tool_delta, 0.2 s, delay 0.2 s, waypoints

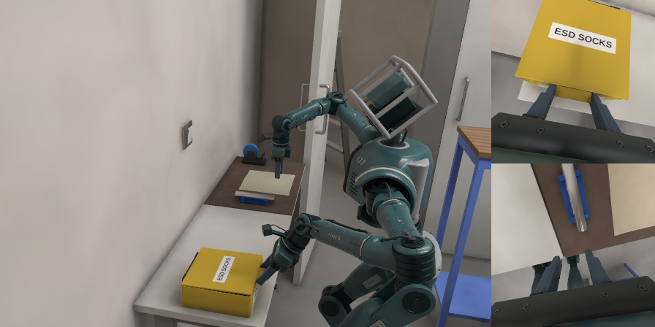R 154 689 1629, 0 100 -1, 26 1 97, 42. L 73 757 1048, -55 83 12, 21 0 98, 60. Base. Camera 845, 1 37 93, 100 -3 0

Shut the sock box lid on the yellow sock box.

R501501499500500502500 L498500506500499500490 B500499500
